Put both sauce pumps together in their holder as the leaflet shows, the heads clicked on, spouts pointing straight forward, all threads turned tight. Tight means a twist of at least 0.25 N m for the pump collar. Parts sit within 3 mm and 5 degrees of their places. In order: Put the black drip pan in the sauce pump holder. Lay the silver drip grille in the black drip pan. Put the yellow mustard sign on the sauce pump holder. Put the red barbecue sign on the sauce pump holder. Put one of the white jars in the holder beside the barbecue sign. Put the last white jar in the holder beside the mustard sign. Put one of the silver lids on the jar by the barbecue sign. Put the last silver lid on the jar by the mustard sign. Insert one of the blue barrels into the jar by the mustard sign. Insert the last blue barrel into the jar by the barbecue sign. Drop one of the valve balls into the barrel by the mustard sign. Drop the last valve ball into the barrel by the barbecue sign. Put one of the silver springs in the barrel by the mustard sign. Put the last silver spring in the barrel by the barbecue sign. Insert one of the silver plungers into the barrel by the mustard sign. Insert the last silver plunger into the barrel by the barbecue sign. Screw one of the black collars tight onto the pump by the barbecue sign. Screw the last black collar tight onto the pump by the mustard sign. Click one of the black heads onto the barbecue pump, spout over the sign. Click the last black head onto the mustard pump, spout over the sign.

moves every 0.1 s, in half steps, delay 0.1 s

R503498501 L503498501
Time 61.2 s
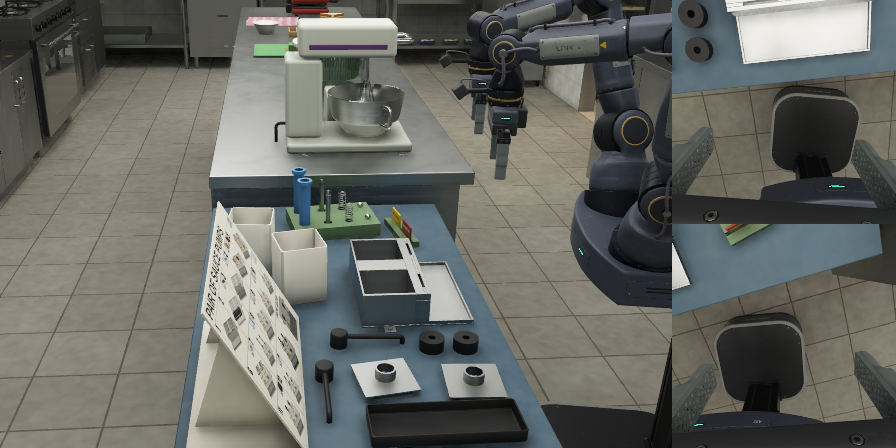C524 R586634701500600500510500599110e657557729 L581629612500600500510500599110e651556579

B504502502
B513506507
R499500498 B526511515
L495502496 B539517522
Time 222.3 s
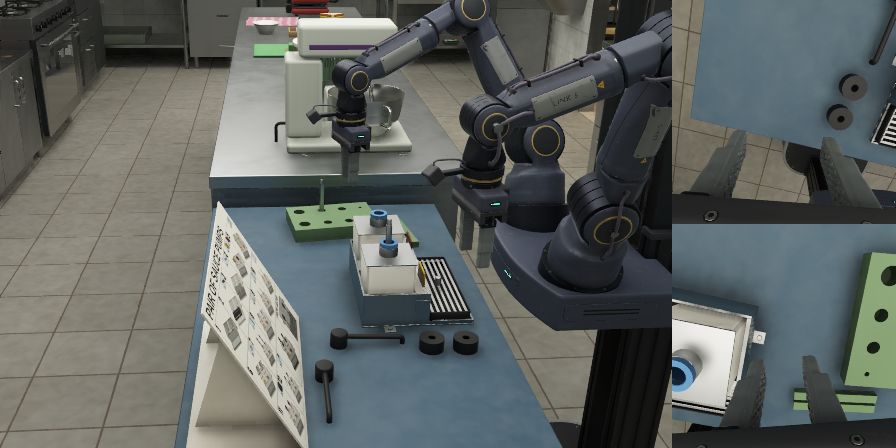C524 R508655666500600499461501592029e573566698 L559641536500600500474500597058e631557551

R468518610502502499503
R468518610
R468518610501504502500
R468518610
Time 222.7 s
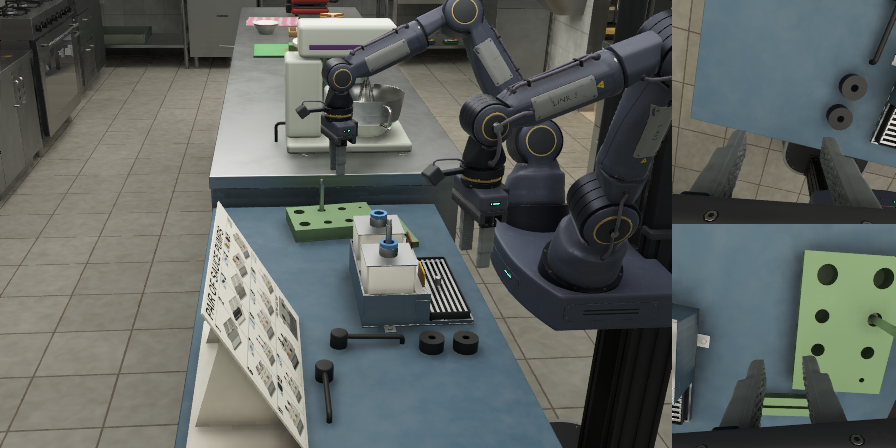C524 R501659689500600500463500593029e571569705 L559641536500600500474500597058e631557551

R468520610500504500500
R470524602
R473530591
R484540559
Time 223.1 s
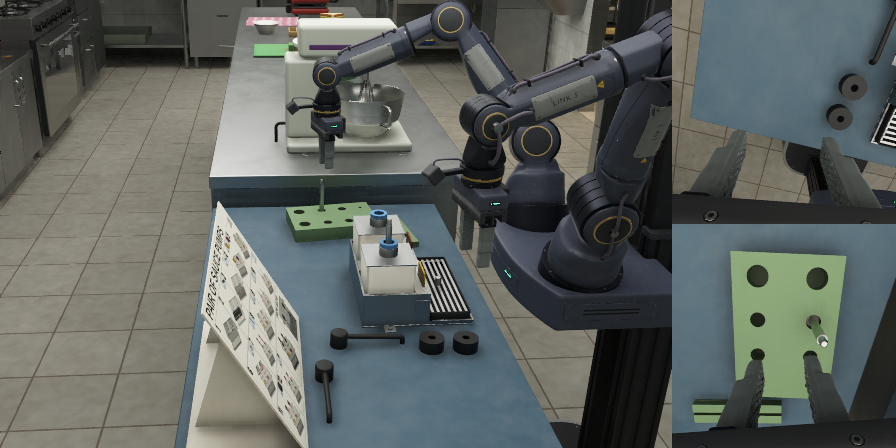C524 R494664711500600499465501594032e566575711 L559641536500600500474500597058e631557551

R495544526
R501530502
hold
hold
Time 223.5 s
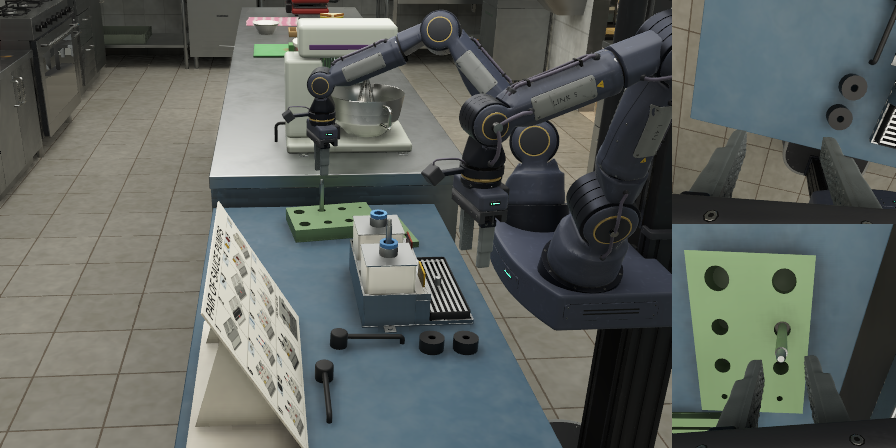C524 R491672719500600499465501594032e562580714 L559641536500600500474500597058e631557551

hold
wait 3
R501498497
hold
hold
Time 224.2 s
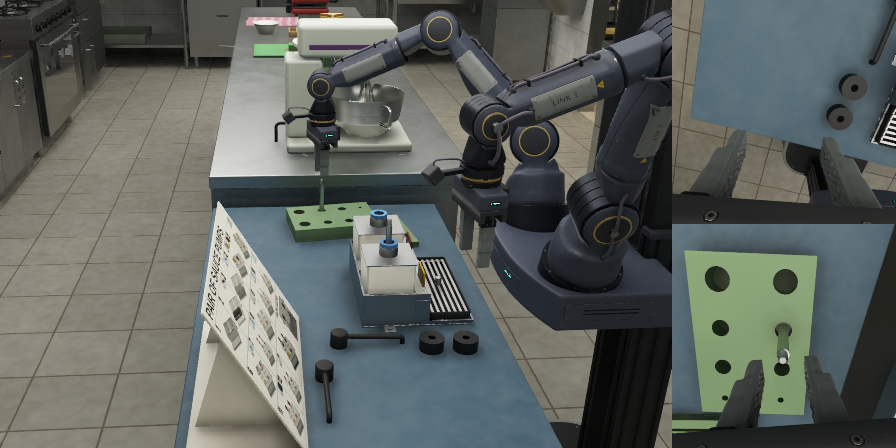C524 R491672719500600500465500594032e562580714 L559641536500600500474500597058e631557551

hold
R503516501
R503532501
R504540500
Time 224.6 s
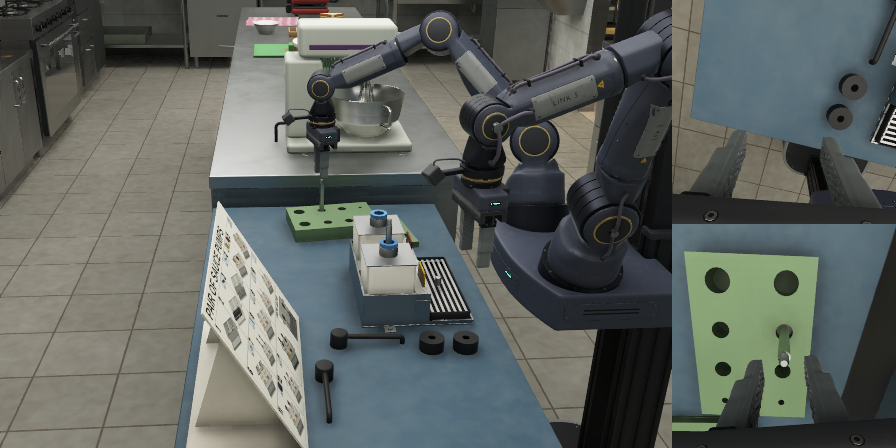C524 R491674719500600500465500594032e562580714 L559641536500600500474500597058e631557551

R502538499
R502538499
R503534501
R503518501
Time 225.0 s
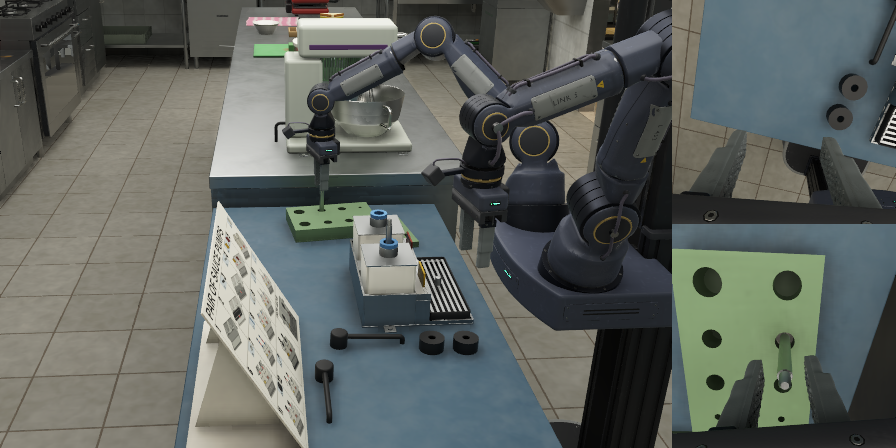C524 R491682718500600500465500594032e559584714 L559641536500600500474500597058e631557551

R503506501
hold
R503498501500500500468
hold
hold
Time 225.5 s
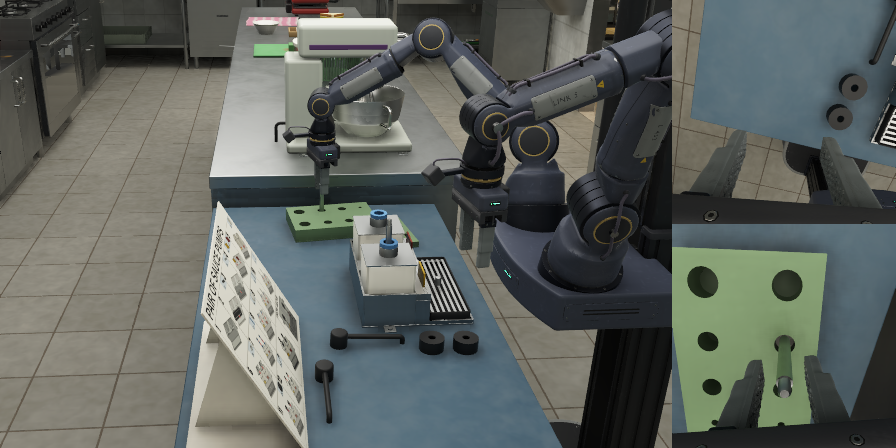C524 R491684719500600500465500594032e558585714 L559641536500600500474500597058e631557551

hold
hold
hold
hold
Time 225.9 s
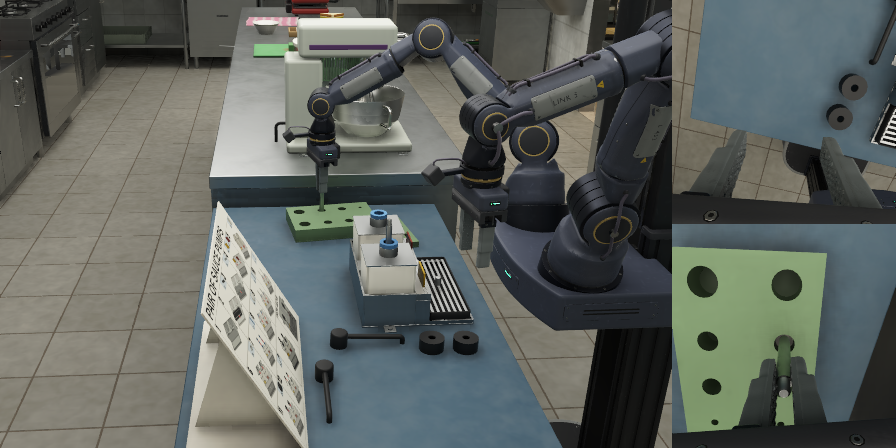C524 R491684719500600500465500594011e559585714 L559641536500600500474500597058e631557551

hold
R502474499
R502448499
R501428497
R507430491
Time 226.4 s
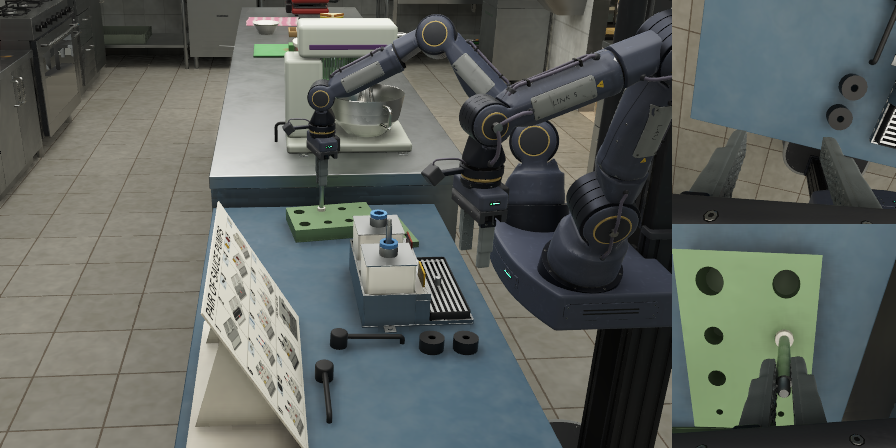C524 R491677719500600500465500594011e560582714 L559641536500600500474500597058e631557551

R517436462
R529446432
R537452410
R542456406
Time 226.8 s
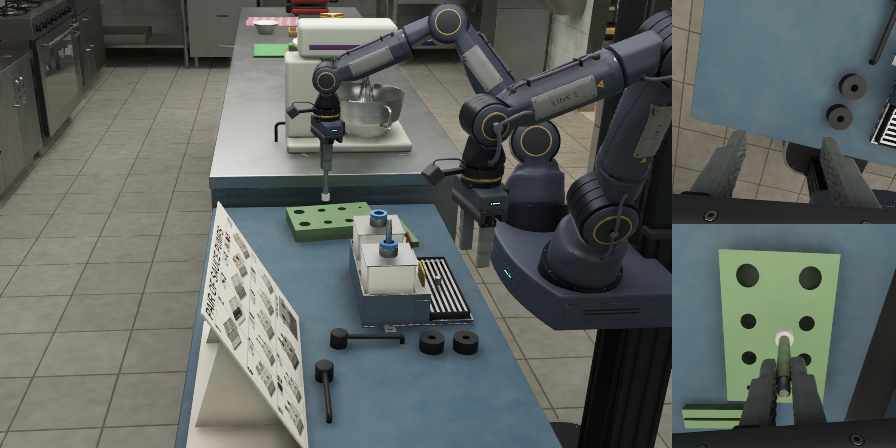C524 R495665709500600500465500594011e566575711 L559641536500600500474501597058e631557551

R542458403
R542460406
R542460406
R543460404
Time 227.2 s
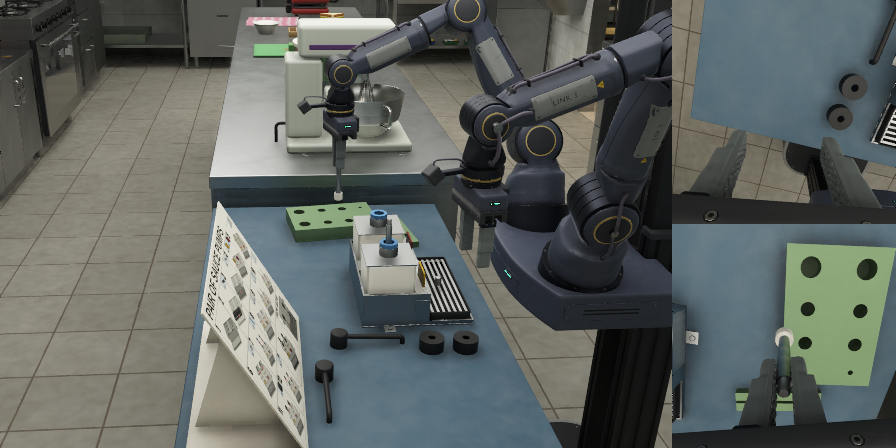C524 R503657689500600500465500594011e573568705 L559641536500600500474501597058e631557551

R543458404
R540460407
R542460403
R542458403e510490482
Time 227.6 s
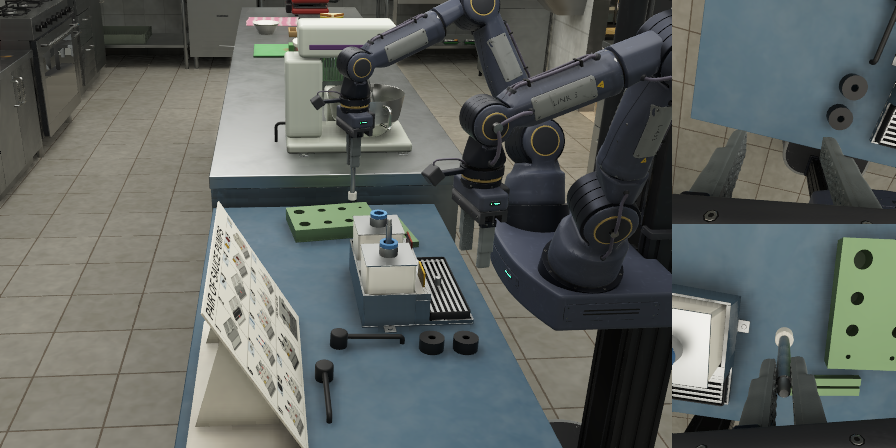C524 R512648669500600500465500594011e579563700 L559641536500600500474501597058e631557551

R542458406
R541460408
R540462407
R538468415
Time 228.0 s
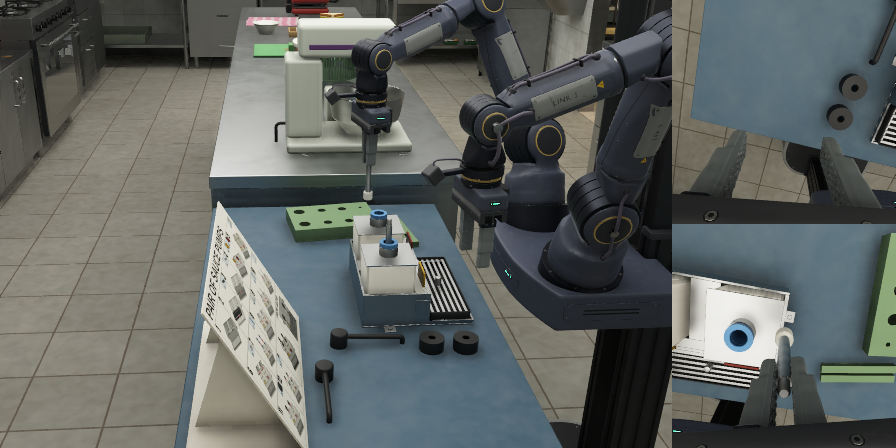C524 R520640649500600500465500594011e581561695 L559641536500600500474500597058e631557551

R528494441
R515518470
R505522492
hold
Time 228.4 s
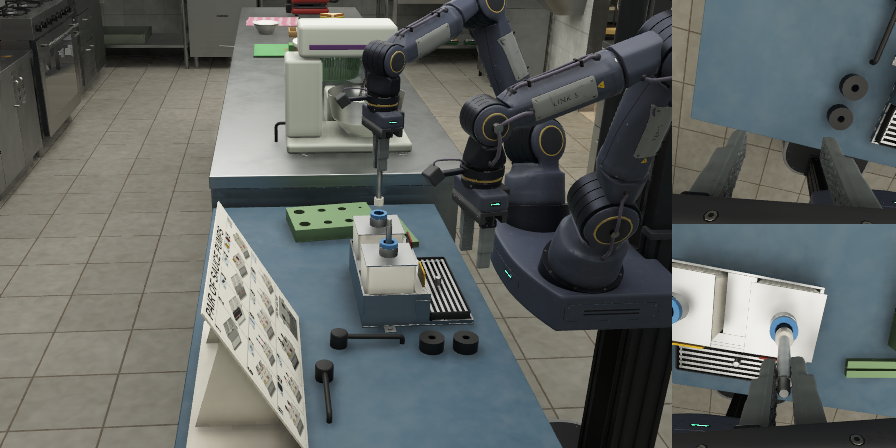C524 R524640638500600500465500594011e580560691 L559641536500600500474500597058e631557551

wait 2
R503498501
hold
R503504501
R504514502
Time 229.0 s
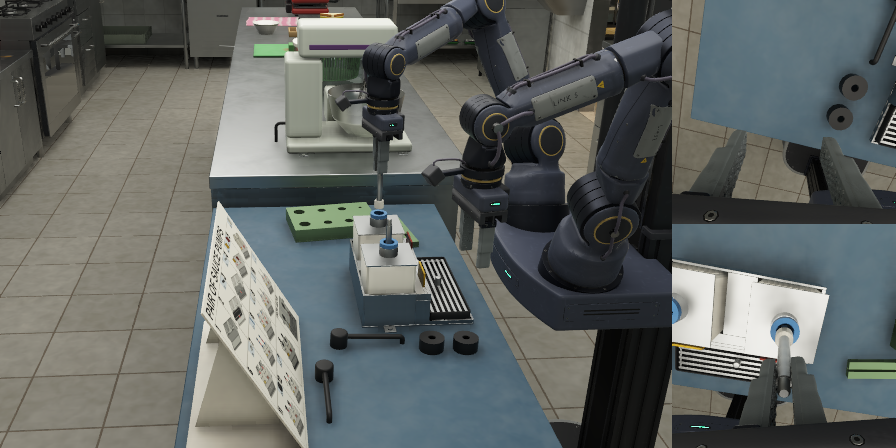C524 R525641638500600500465500594011e579561690 L559641536500600500474500597058e631557551

R504520502
R502518503499500503500
R501512502
hold
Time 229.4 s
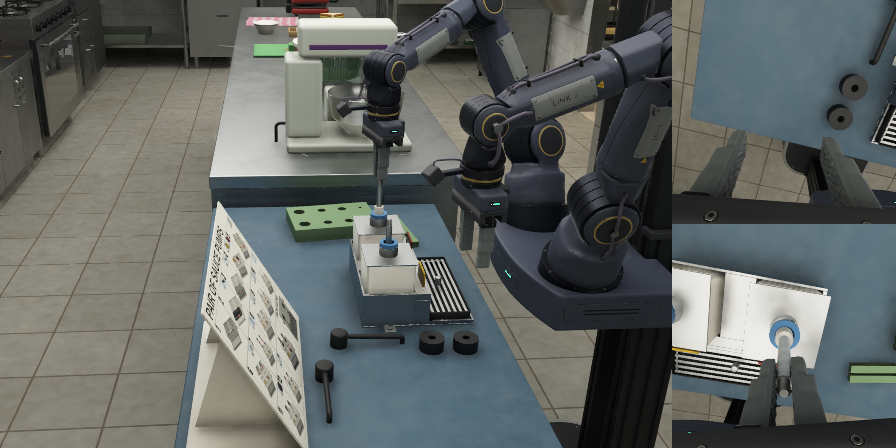C524 R525645639499600500465500594011e579561690 L559641536500600500474500597058e631557551

R503500501
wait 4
R502498503
hold
hold
